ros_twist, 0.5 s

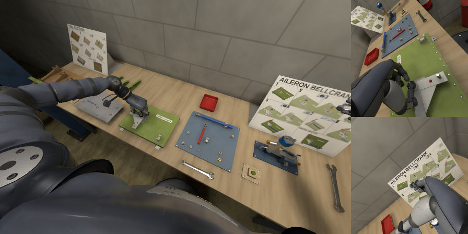R 462 -384 359, 58 69 -43, 63 -72 -29, 96, tips 15 -12 123, 21 106 124, 4 106 125, -13 107 122, -28 104 102. L 441 326 51, -1 1 -100, -2 100 1, 10, tips 18 -29 107, 18 -65 108, 6 -43 74, -10 -40 66, -21 -39 59. Base. Head 17 56. Camera 119 21 613, 54 16 -83, 29 -96 0

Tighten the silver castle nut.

right_twist: {linear: {x: 0.000, y: 0.000, z: 0.000}, angular: {x: 0.00, y: 0.00, z: 0.00}}
right_gripper: {position: 0.096}
right_thumb: {thumb_x: 0.000, thumb_y: 0.000, thumb_z: 0.000}
right_index: {index_x: 0.000, index_y: 0.000, index_z: 0.000}
right_middle: {middle_x: 0.000, middle_y: 0.000, middle_z: 0.000}
right_ring: {ring_x: 0.000, ring_y: 0.000, ring_z: 0.000}
right_little: {little_x: 0.000, little_y: 0.000, little_z: 0.000}
left_twist: {linear: {x: 0.001, y: 0.005, z: 0.000}, angular: {x: 0.00, y: 0.00, z: 1.40}}
left_gripper: {position: 0.010}
left_thumb: {thumb_x: 0.000, thumb_y: 0.000, thumb_z: 0.000}
left_index: {index_x: 0.000, index_y: 0.000, index_z: 0.000}
left_middle: {middle_x: 0.000, middle_y: 0.000, middle_z: 0.000}
left_ring: {ring_x: 0.000, ring_y: 0.000, ring_z: 0.000}
left_little: {little_x: 0.000, little_y: 0.000, little_z: 0.000}
cmd_vel: {linear: {x: 0.000, y: 0.000}, angular: {z: 0.000}}
head: {pan: 0.00, tilt: 0.00}
